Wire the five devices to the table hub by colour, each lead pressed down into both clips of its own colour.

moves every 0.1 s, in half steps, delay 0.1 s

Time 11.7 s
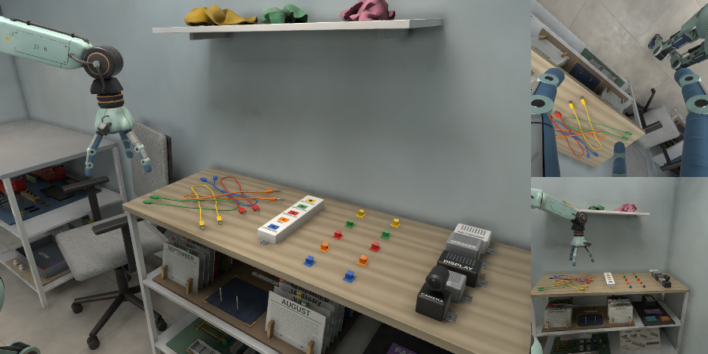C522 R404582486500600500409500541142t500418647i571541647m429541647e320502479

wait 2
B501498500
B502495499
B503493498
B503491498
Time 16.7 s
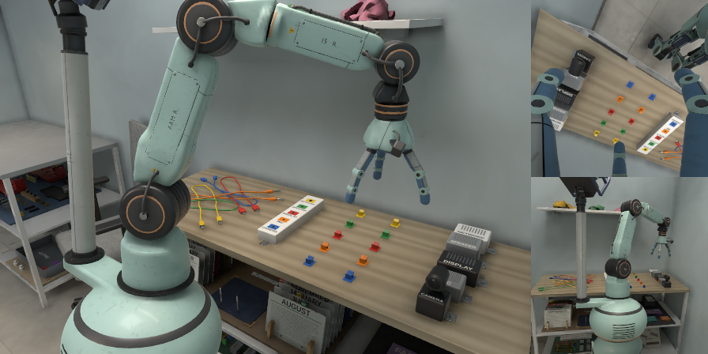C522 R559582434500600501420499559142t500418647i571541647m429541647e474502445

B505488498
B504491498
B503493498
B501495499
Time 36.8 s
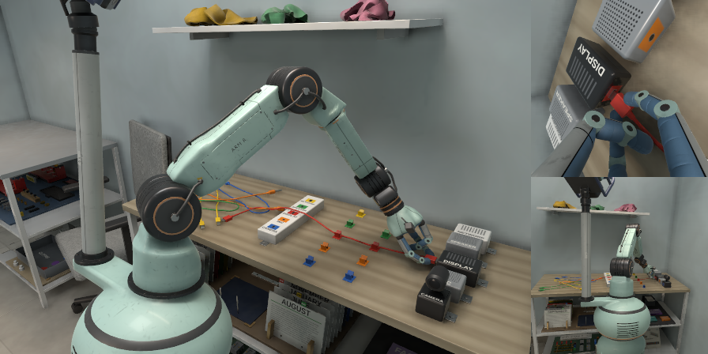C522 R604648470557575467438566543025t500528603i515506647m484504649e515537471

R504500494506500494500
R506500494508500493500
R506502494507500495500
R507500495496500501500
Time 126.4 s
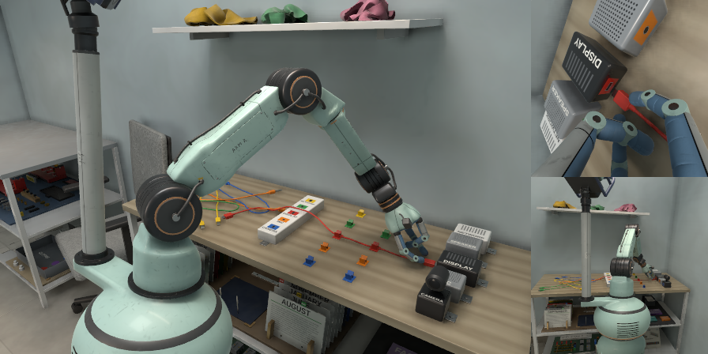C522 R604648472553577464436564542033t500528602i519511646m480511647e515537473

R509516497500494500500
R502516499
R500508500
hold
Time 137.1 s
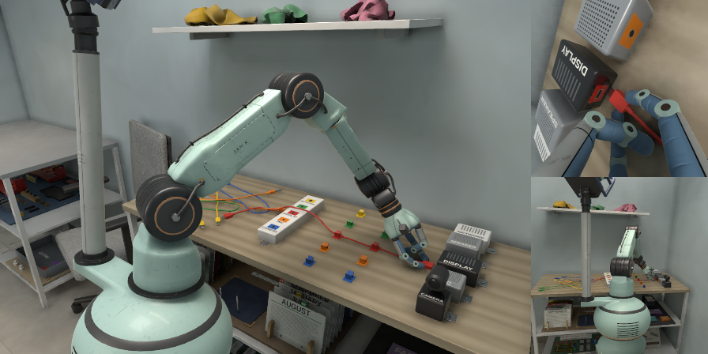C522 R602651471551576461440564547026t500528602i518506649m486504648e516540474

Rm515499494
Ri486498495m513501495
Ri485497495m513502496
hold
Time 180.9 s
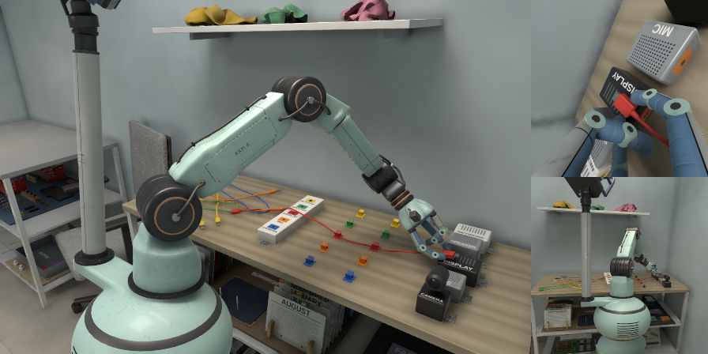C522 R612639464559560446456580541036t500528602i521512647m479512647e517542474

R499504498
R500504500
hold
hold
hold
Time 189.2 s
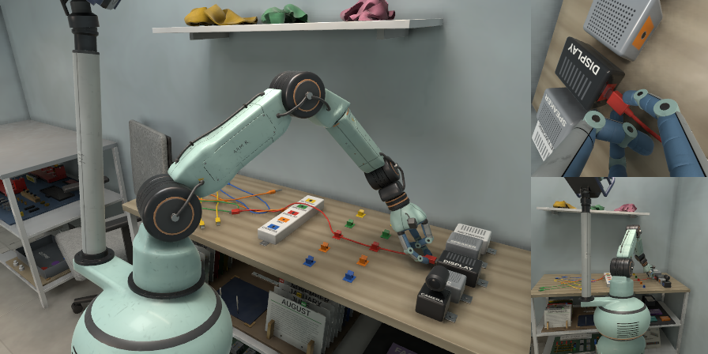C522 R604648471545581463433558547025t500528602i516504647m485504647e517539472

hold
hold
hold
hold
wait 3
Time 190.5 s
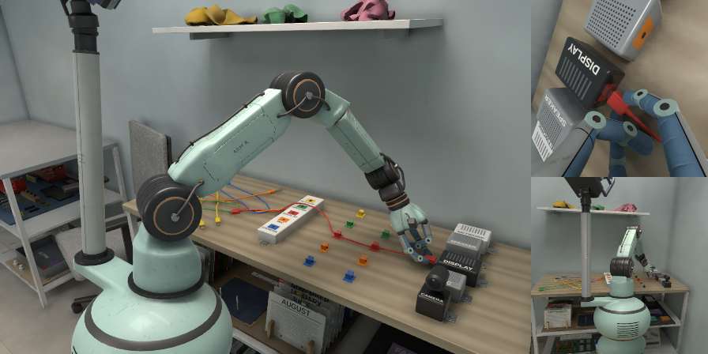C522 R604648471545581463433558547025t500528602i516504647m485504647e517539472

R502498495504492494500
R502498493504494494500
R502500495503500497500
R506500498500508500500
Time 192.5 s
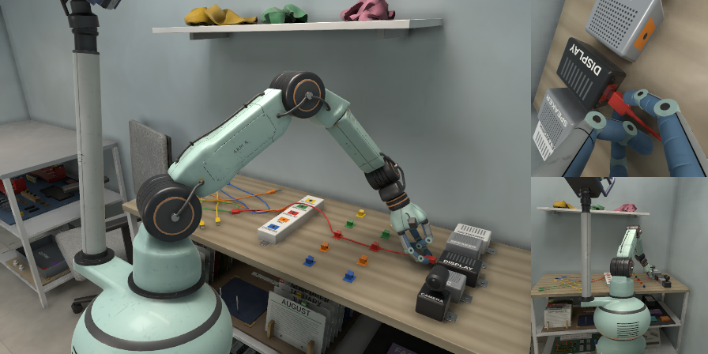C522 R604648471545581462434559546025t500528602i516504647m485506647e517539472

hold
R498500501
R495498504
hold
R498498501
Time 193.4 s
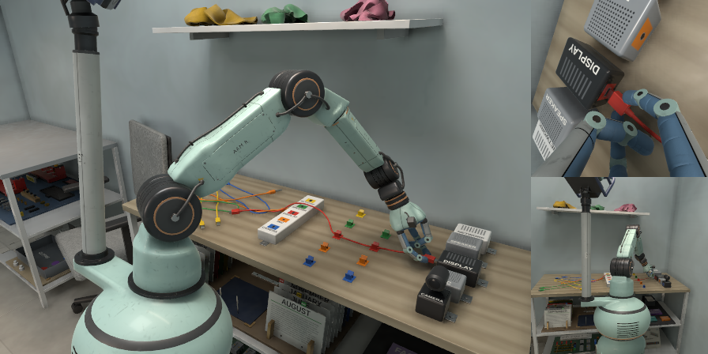C522 R603648471545581463433558547025t500528602i516504647m485506647e516538472

R505500496
R504500494
R505500496
hold
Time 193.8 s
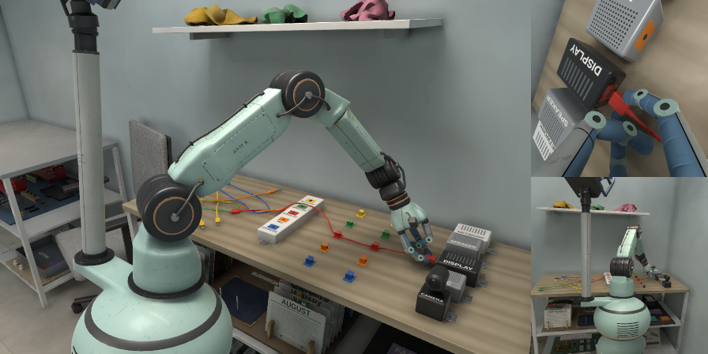C522 R604648471544581463433558547025t500528602i516504647m485506647e517539471

hold
R500500500
R496500501
R493502505
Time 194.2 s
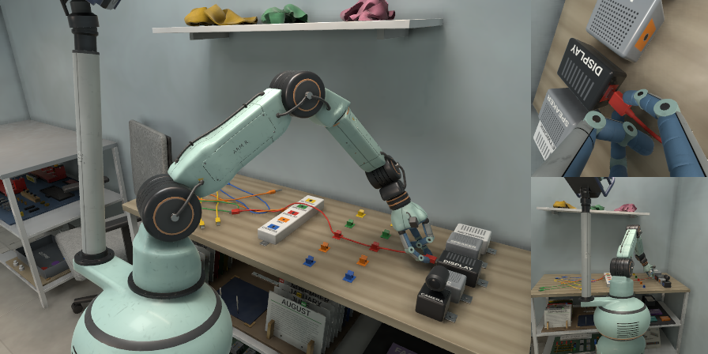C522 R604648471544581463433558547025t500528602i516504647m485506647e517539471

R493502505
R495500504
hold
hold
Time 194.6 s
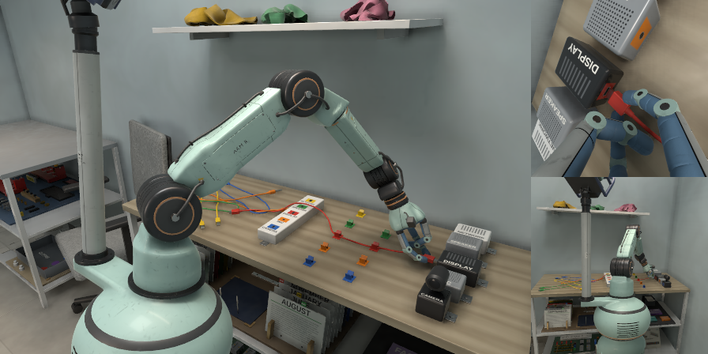C522 R603648471545581463433558547025t500528602i516504647m485506647e516538472

hold
R500500500499502496500
R501500502497504491500
R499500503497504491500
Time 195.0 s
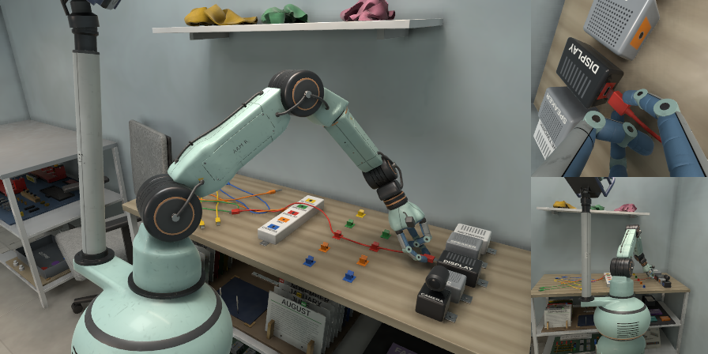C522 R603648472546580461435560547025t500528602i516504647m485506647e516538472

R498500501497504491500
hold
hold
hold
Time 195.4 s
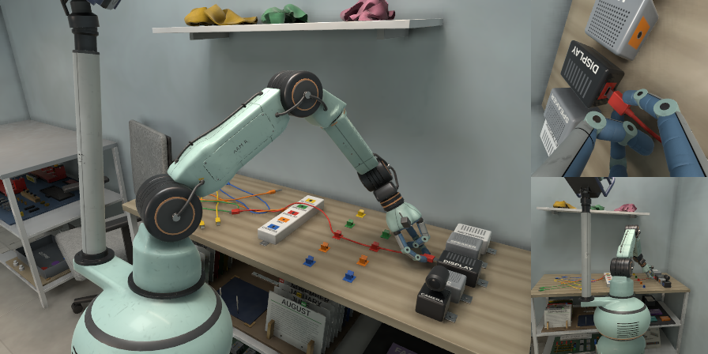C522 R603648472549577459439564547025t500528602i516504647m485506647e515539474

R502498499
R503498497
R505498496
R505500496
R505500496
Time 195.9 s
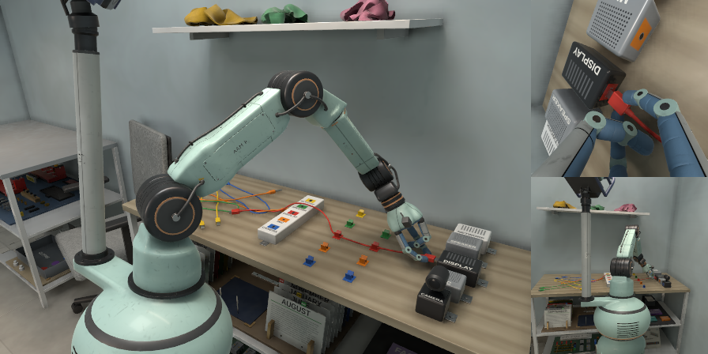C522 R603647471549577459439564547025t500528602i516504647m485506647e516539473

R505500496
hold
hold
hold
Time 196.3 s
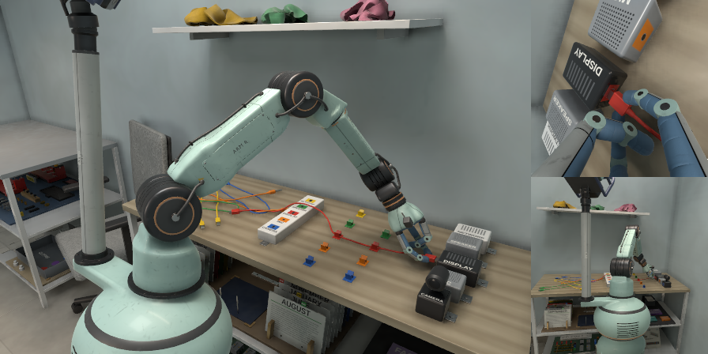C522 R604647471549577459439564547025t500528602i517504647m485507647e516539473

hold
R498500501
R493502505
R488504508
R487504511
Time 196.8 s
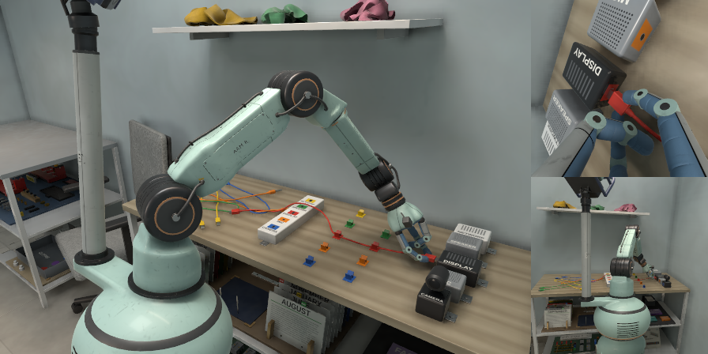C522 R603648471549577459439564547025t500528602i516504647m485506647e516539473

R492504507
hold
hold
hold
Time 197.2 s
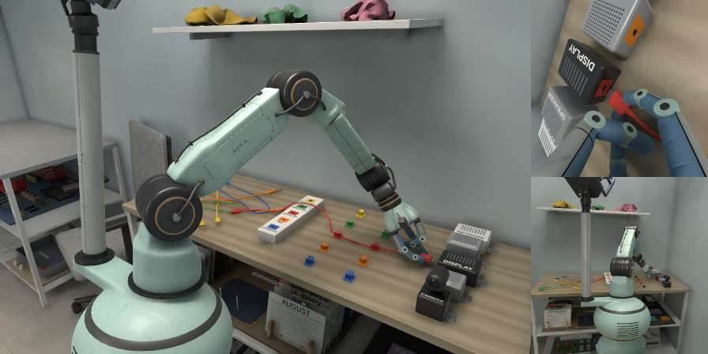C522 R601648473549577459439564547025t500528602i516504647m485506647e515539474

Ri489499498m510497498
Ri479494488m520492488
hold
Ri480495488m520494488
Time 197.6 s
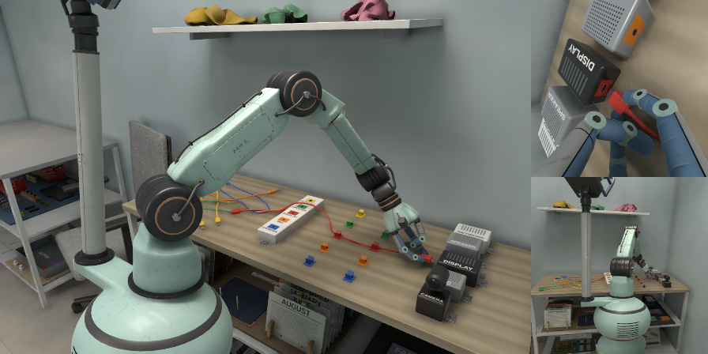C522 R601648473549577459439564547025t500528602i516503648m485504648e515539474

Ri480499491m519497491
Ri481501492m519498491
hold
hold
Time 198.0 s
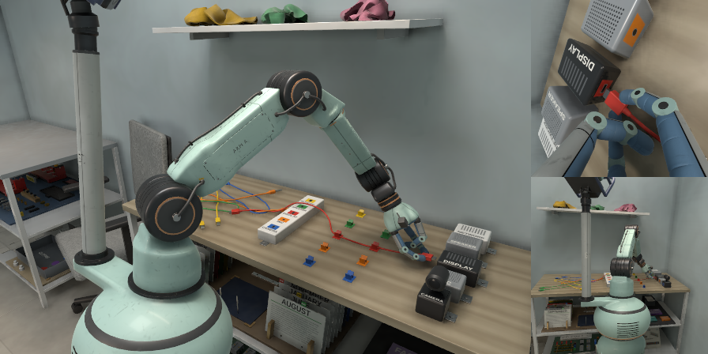C522 R601648473549577459439564547024t500528602i516499646m485502646e515539474

hold
Ri478497488m520496489
Rm522495488
hold
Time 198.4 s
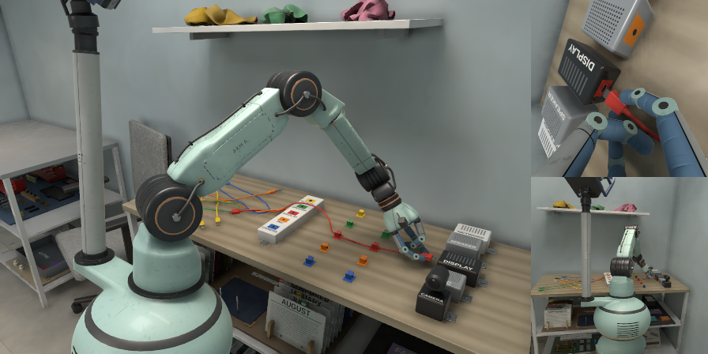C522 R601648473549577459439564547024t500528602i516499645m485501646e515539474

hold
hold
hold
hold
hold
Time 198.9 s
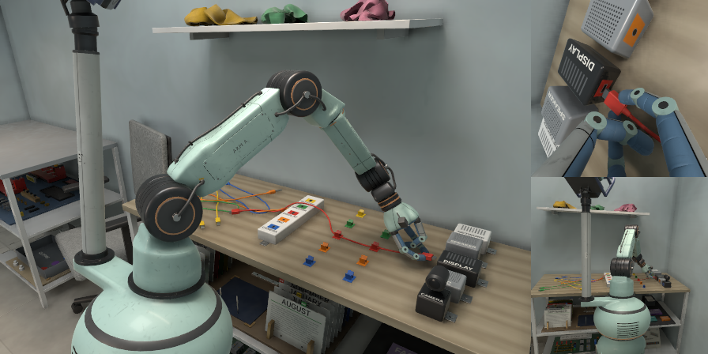C522 R601648473549577459439564547024t500528602i515498645m484501646e515539474

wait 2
Ri478497488m521496488
Ri477497487m522495487
hold
Ri477499488m522496488
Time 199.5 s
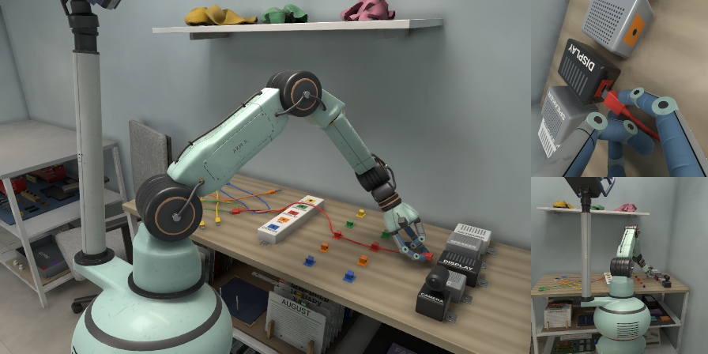C522 R601648473549577459439564547024t500528602i515497644m485500645e515539474

hold
hold
hold
hold
hold
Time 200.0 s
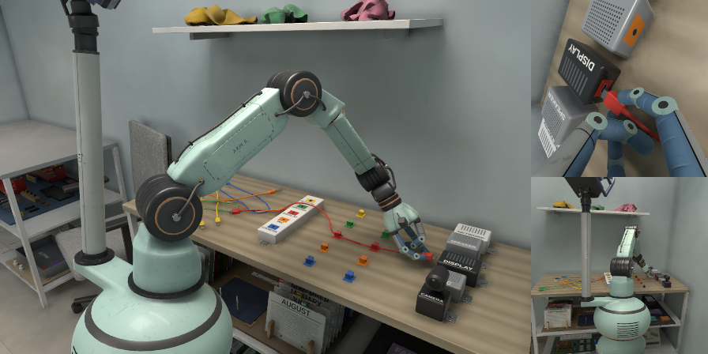C522 R601648473549577459439564547024t500528602i515497644m484500645e515539474

R502500499505500502500
R503502497510500503500
R502502495510502503500
R503504497510500505500
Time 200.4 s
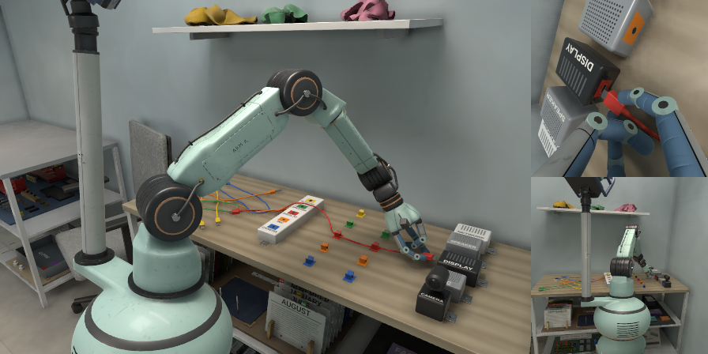C522 R602649472548579462439561550024t500528602i515497644m484500645e515538473

R504504499510500505500
R503502497510500503500
R501502497505500502500
hold
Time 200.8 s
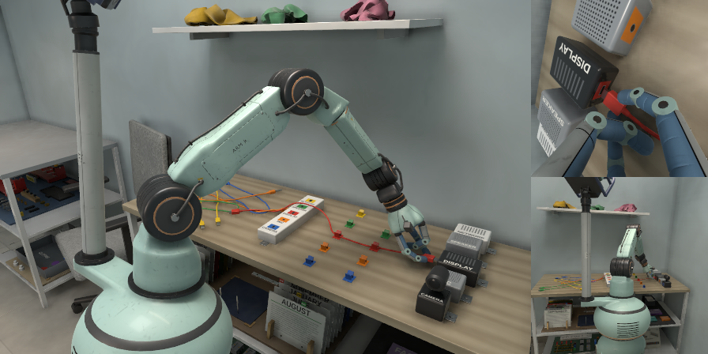C522 R602649472546583468437556554024t500528602i515497644m484500645e516537471

R500500500
hold
hold
R502500499502500499500
R503500497
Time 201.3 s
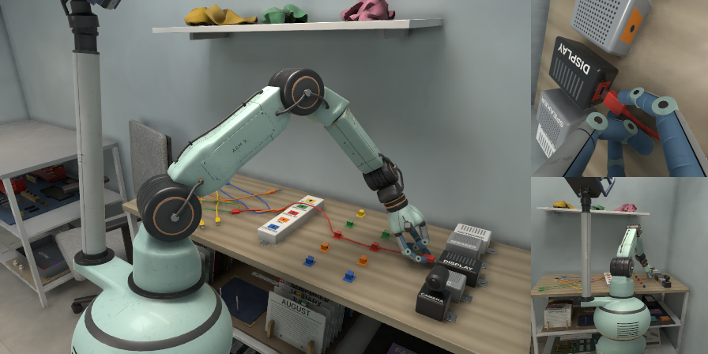C522 R602649472545583468437555554024t500528602i515497644m484500645e516537471

R505500496501500497500
R505500496503500497500
R505502496
R505500496
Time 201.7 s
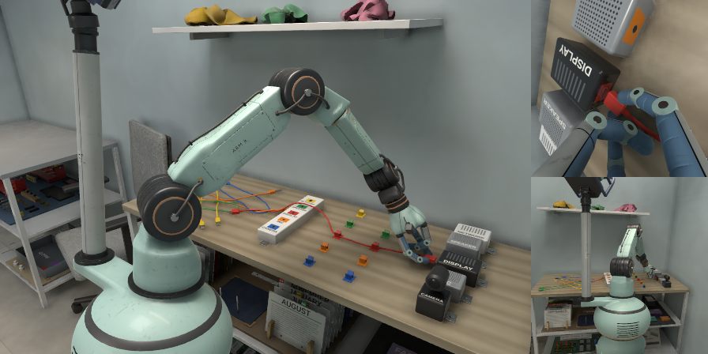C522 R603649471547583470438555555024t500528602i515497644m484500645e516537470

hold
hold
hold
hold
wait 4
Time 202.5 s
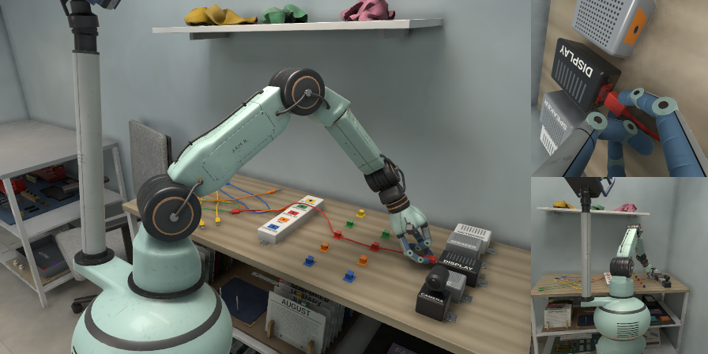C522 R603649471547583470438555555024t500528602i515498644m484501645e516537470

hold
hold
hold
hold
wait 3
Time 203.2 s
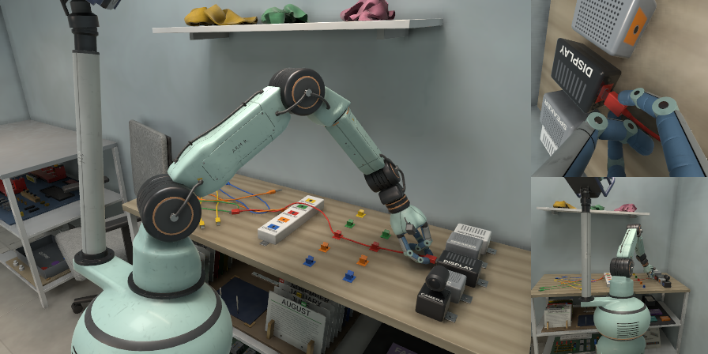C522 R603649471547583470438555555024t500528602i515498644m484501645e516537470

hold
hold
hold
hold
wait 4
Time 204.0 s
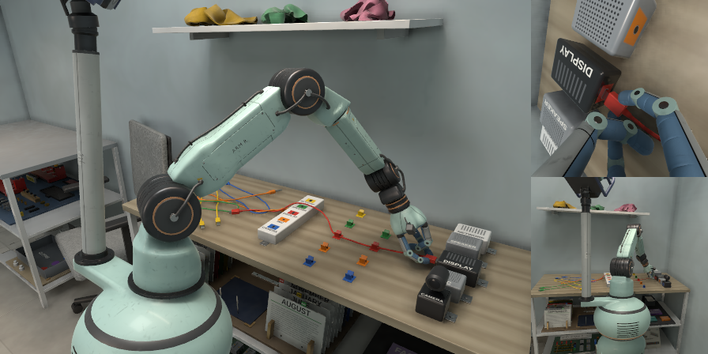C522 R604649471546583470438555555024t500528602i515499644m484501645e516537470

hold
hold
hold
hold
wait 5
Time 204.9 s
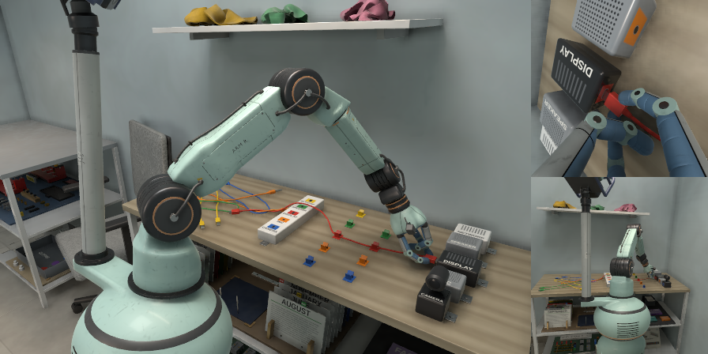C522 R603649471546583470438555555024t500528602i515499644m484500645e516537470

hold
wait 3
R503500497
R505500496499500498500
R505500496
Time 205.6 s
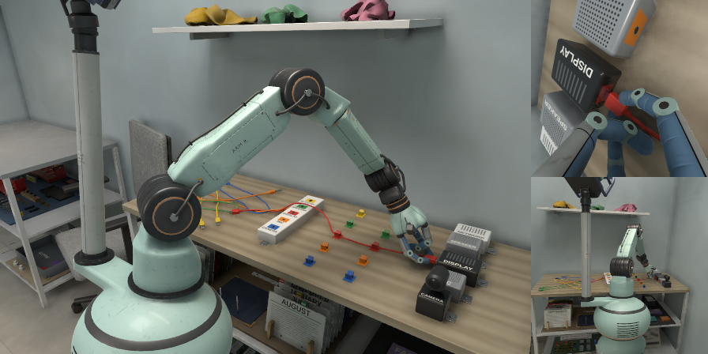C522 R604649471547583470438555555024t500528602i515499644m484500645e516537470

R505498496499500498500
R506498494497500497500
R506498494
R506500494
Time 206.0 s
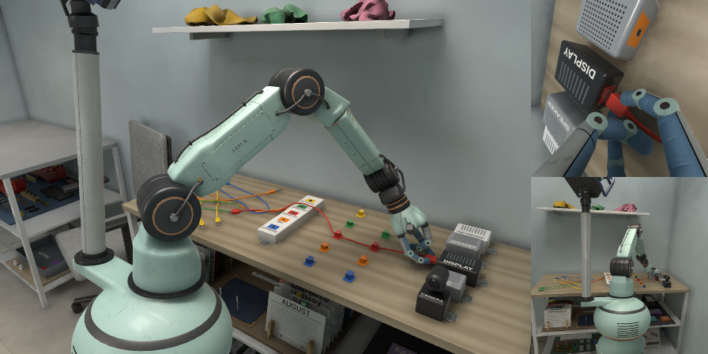C522 R604649470548582468439557555024t500528602i515501644m484500645e516537470

R508500493499500498500
hold
hold
R506500492500492500500
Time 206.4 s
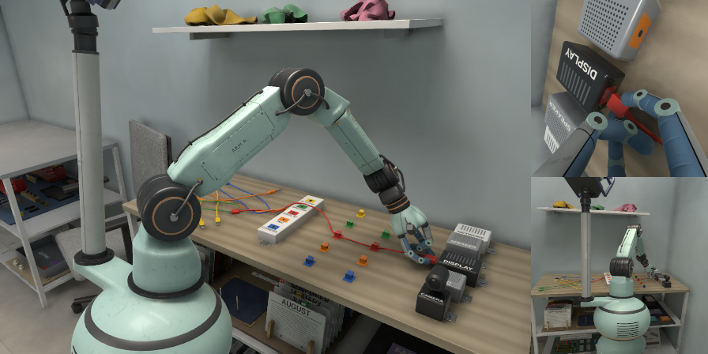C522 R604649470549581468439558555024t500528602i514503645m484502645e516537470

R505500490499484498500
R507498489499482498500
R507500491498484501500
R506500492498490501500
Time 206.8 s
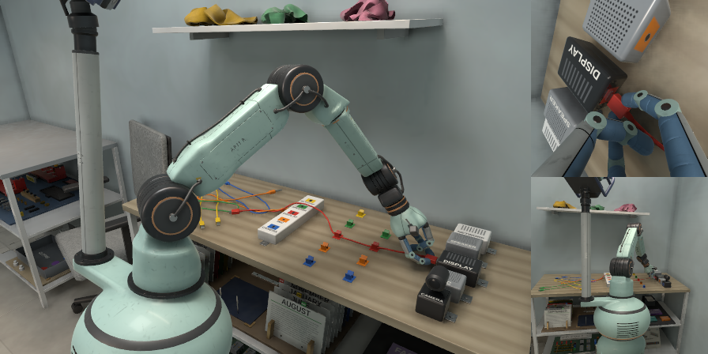C522 R604649469552581474434558548024t500528602i514504644m483502646e516535468

R508502493
R509502495499506498500
R511500496499516498500
R512500498499526498500
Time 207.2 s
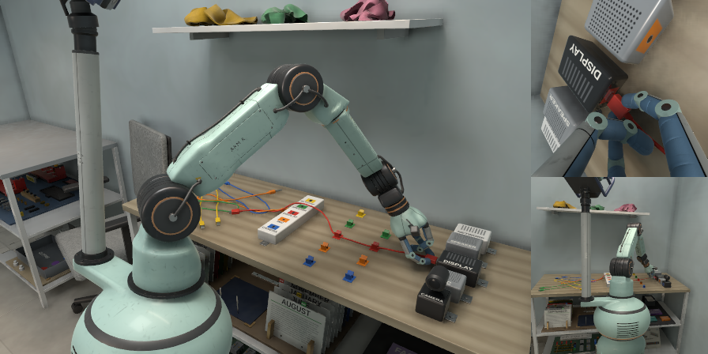C522 R604648469552581473434558548024t500528602i513505644m482502646e515535468

R513502500500532500500
R512502498500530500500
R511502496499522498500
R511500494499512498500
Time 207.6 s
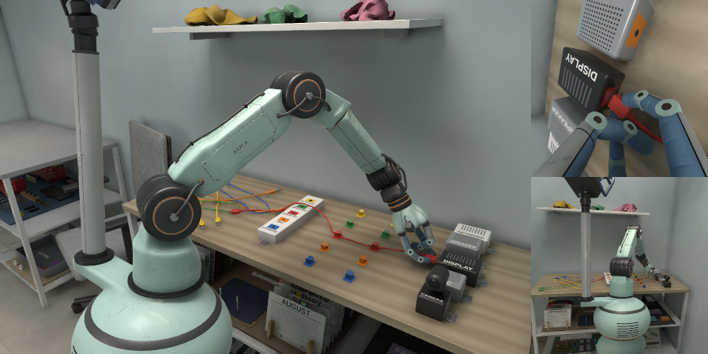C522 R605648470545581463445558560024t500528602i514504644m483504646e517539471

hold
R507500489499494498500
R506502487499484498500
R506500487498474501500
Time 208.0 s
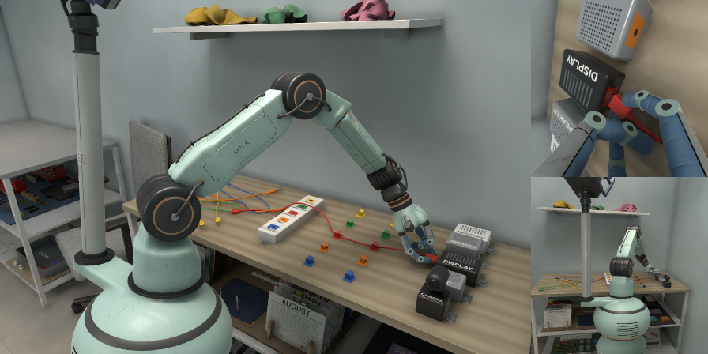C522 R605648470546581463445558560024t500528602i514504644m483504646e517540471

R506500487498468501500
R506502487499472498500
R506502487500480500500
R507500491500488500500
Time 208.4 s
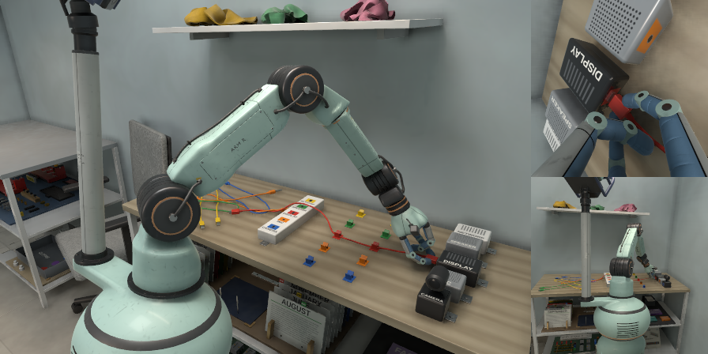C522 R605648469552581473434559547024t500528602i513505644m483503646e516536468

R508500493499496498500
R509502495499508498500
R509502497500516500500
R512502498500526500500
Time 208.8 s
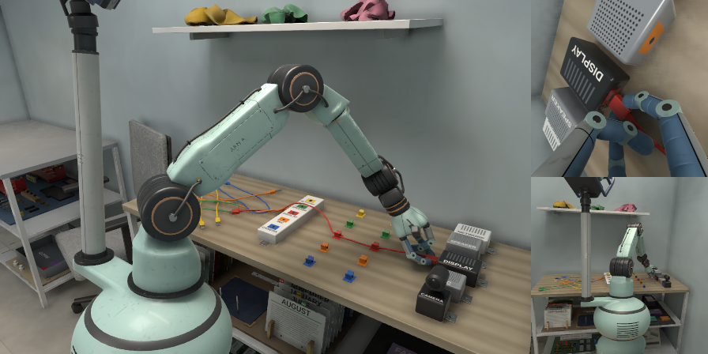C522 R605648469552581473434559548024t500528602i513505644m482504646e516535468

R513500500499532498500
R512500498499530498500
R509502497500522500500
R509502495500512500500
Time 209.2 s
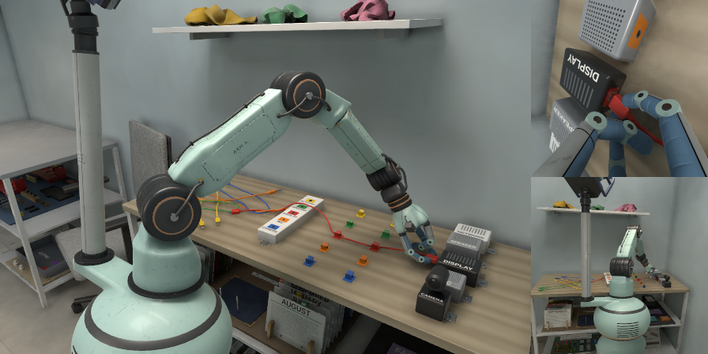C522 R605648470546581463445558560024t500528602i514504644m483504646e517539471

hold
R506502492499494498500
R505502490499486498500
R505502490500482500500
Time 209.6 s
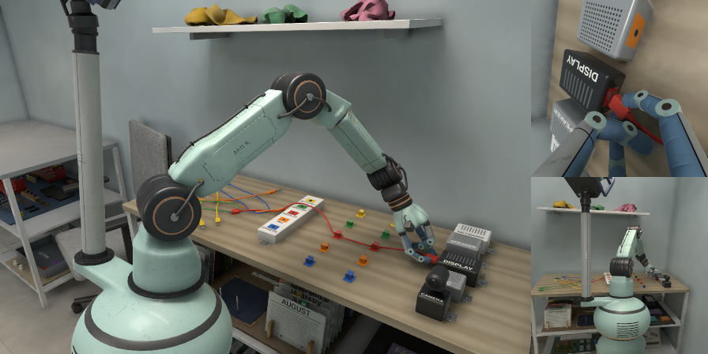C522 R605648470546581463445558560024t500528602i514504644m483504646e517540471

R505500490498482501500
hold
hold
R508502493
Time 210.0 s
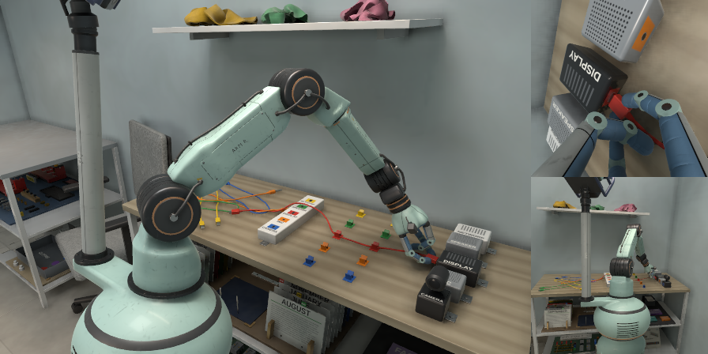C522 R605648469549581467440558554024t500528602i514504644m483504646e516537470

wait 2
R507502491500490500500
R507502489500482500500
R507502489499480498500
R507502491499482498500
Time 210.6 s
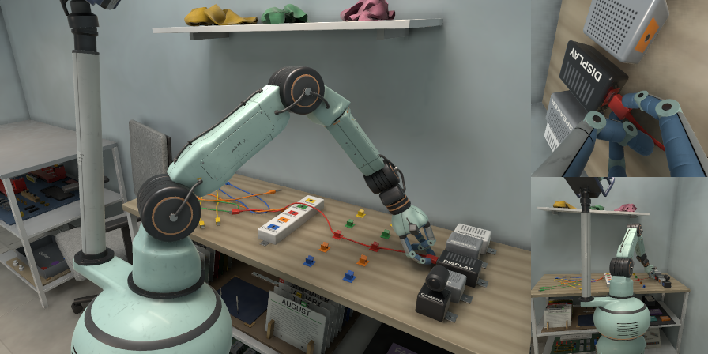C522 R605648469551581471436558550024t500528602i513505644m483504646e516536469

R507502491
R510502492
R511502494499506498500
R511502494499514498500
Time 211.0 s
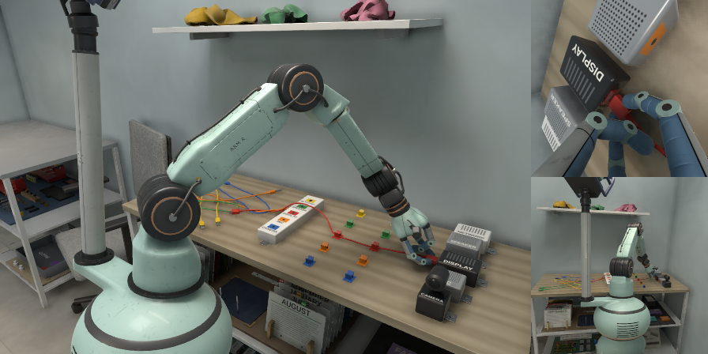C522 R605648469553581475432558545024t500528602i513505644m482503646e516535467

R513502495500524500500
R514500497500532500500
R514502497499530498500
R513502493499522498500
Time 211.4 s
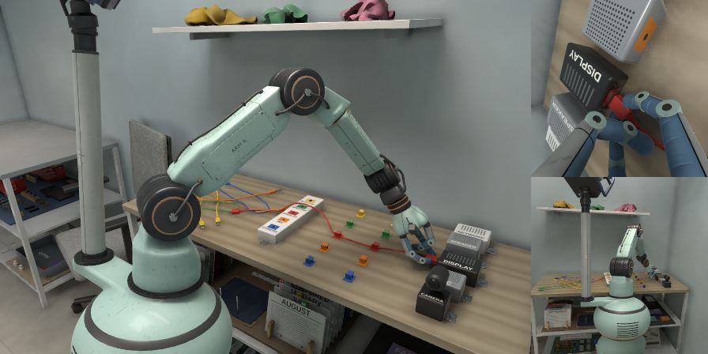C522 R605648469549581467440558555025t500528602i513505644m482504646e517538470

R510502492499512498500
R509502490
R509502488498494501500
R508502487498484501500
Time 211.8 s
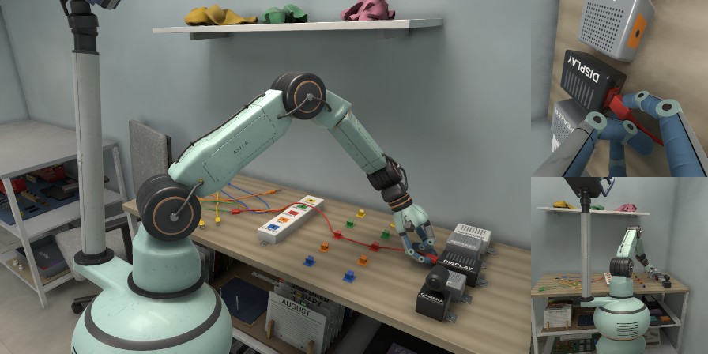C522 R606648470546581462447559561025t500528602i513505644m483505646e517540471

R507502485499476498500
R507502485499470498500
R509502484499472498500
R510502486500478500500
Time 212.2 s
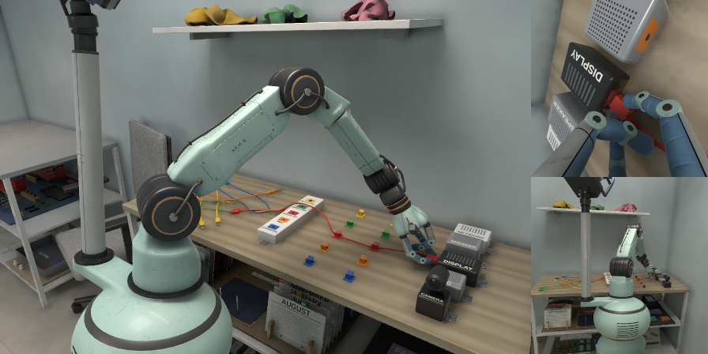C522 R605648469552580470437559550025t500528602i513506644m482505646e516536469

hold
hold
R512502492499508498500
R513502493499516498500
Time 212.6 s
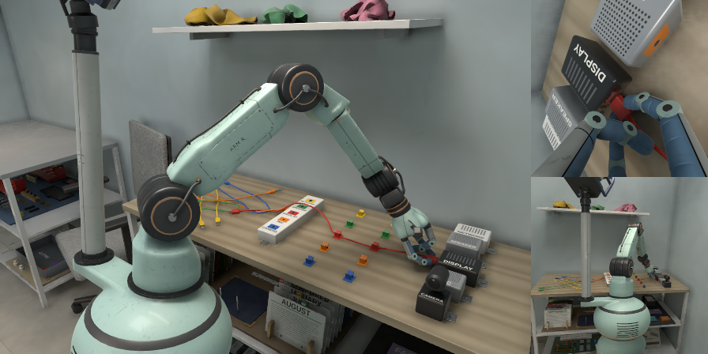C522 R605648469554581476432559544025t500528602i512507644m482504646e516535467

R513502495499526498500
R513502495497534499500
R513502495498530501500
R513502493500522500500
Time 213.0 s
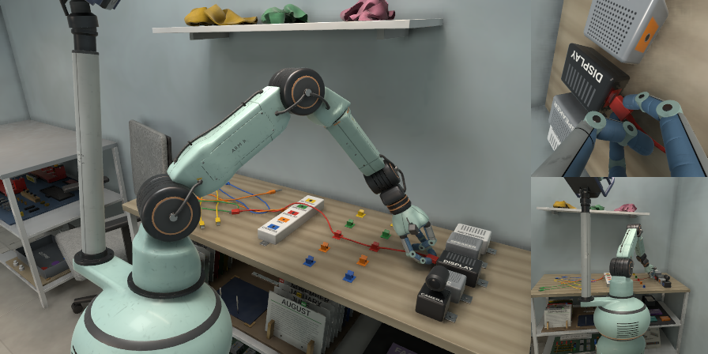C522 R606648469549580466441559555025t500528602i513506644m482505646e517538470

R510502492499512498500
hold
R509502488500494500500
R508502487500486500500
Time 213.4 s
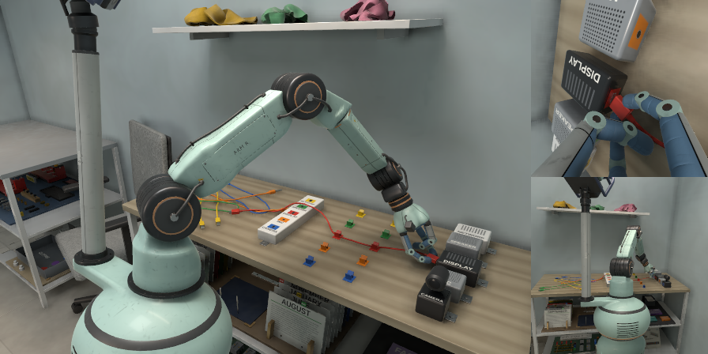C522 R606648470546580462447559560025t500528602i513506644m482505646e518540471

R508502487497482499500
R508502487497484499500
R509502488500490500500
hold
